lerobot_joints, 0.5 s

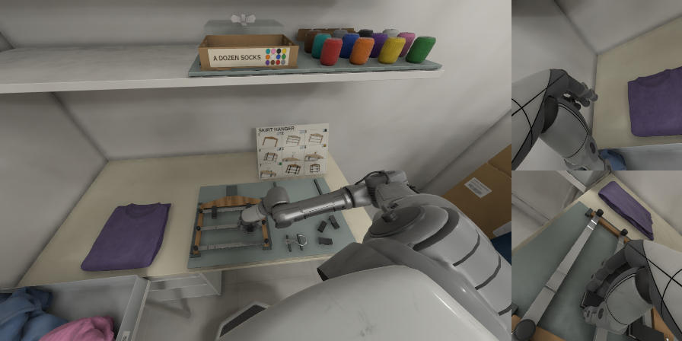R joints 23 58 -69 119 39 -34 4, 441 -182 798, 1 1 -100, 41 91 1, 19, tips 15 32 134, 26 66 136, 7 68 135, -11 46 60. L joints 1 77 13 136 65 -82 42, 495 450 1171, 0 0 -100, -100 0 0, 104, tips 9 10 133, 25 -112 135, 6 -113 135, -11 -113 131. Torso joints 834. Base. Head -29 46. Camera 125 -38 1534, 61 -33 -72, -48 -88 0
{"right_j1.pos": 23.2, "right_j2.pos": 58.4, "right_j3.pos": -69.2, "right_j4.pos": 118.5, "right_j5.pos": 38.9, "right_j6.pos": -33.7, "right_j7.pos": 4.1, "right_grip.pos": 18, "right_thumb_x.pos": 15.5, "right_thumb_y.pos": 31.5, "right_thumb_z.pos": 133.9, "right_index_x.pos": 26.0, "right_index_y.pos": 66.3, "right_index_z.pos": 135.6, "right_middle_x.pos": 7.2, "right_middle_y.pos": 67.6, "right_middle_z.pos": 134.8, "right_ring_x.pos": -10.7, "right_ring_y.pos": 46.3, "right_ring_z.pos": 60.0, "left_j1.pos": 1.5, "left_j2.pos": 76.6, "left_j3.pos": 12.8, "left_j4.pos": 135.5, "left_j5.pos": 65.2, "left_j6.pos": -82.1, "left_j7.pos": 42.0, "left_grip.pos": 100, "left_thumb_x.pos": 8.8, "left_thumb_y.pos": 9.9, "left_thumb_z.pos": 133.1, "left_index_x.pos": 24.9, "left_index_y.pos": -112.5, "left_index_z.pos": 134.8, "left_middle_x.pos": 6.5, "left_middle_y.pos": -112.6, "left_middle_z.pos": 135.3, "left_ring_x.pos": -11.4, "left_ring_y.pos": -113.3, "left_ring_z.pos": 131.3, "t1.pos": 833.5, "forward.pos": 0.0, "left.pos": 0.0, "turn_left.pos": 0.0, "pan.pos": -28.6, "tilt.pos": 45.7}

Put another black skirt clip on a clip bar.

{"right_j1.pos": 23.2, "right_j2.pos": 58.5, "right_j3.pos": -69.2, "right_j4.pos": 118.5, "right_j5.pos": 38.9, "right_j6.pos": -33.7, "right_j7.pos": 4.1, "right_grip.pos": 24, "right_thumb_x.pos": 15.2, "right_thumb_y.pos": 28.2, "right_thumb_z.pos": 133.7, "right_index_x.pos": 26.0, "right_index_y.pos": 69.7, "right_index_z.pos": 135.6, "right_middle_x.pos": 7.1, "right_middle_y.pos": 69.6, "right_middle_z.pos": 134.9, "right_ring_x.pos": -10.6, "right_ring_y.pos": 46.1, "right_ring_z.pos": 60.2, "left_j1.pos": 1.5, "left_j2.pos": 76.6, "left_j3.pos": 12.9, "left_j4.pos": 135.5, "left_j5.pos": 65.2, "left_j6.pos": -82.1, "left_j7.pos": 42.0, "left_grip.pos": 100, "left_thumb_x.pos": 8.8, "left_thumb_y.pos": 9.9, "left_thumb_z.pos": 133.1, "left_index_x.pos": 24.9, "left_index_y.pos": -112.5, "left_index_z.pos": 134.8, "left_middle_x.pos": 6.5, "left_middle_y.pos": -112.6, "left_middle_z.pos": 135.3, "left_ring_x.pos": -11.4, "left_ring_y.pos": -113.3, "left_ring_z.pos": 131.3, "t1.pos": 833.5, "forward.pos": -0.1, "left.pos": 0.0, "turn_left.pos": 0.0, "pan.pos": -28.6, "tilt.pos": 45.7}
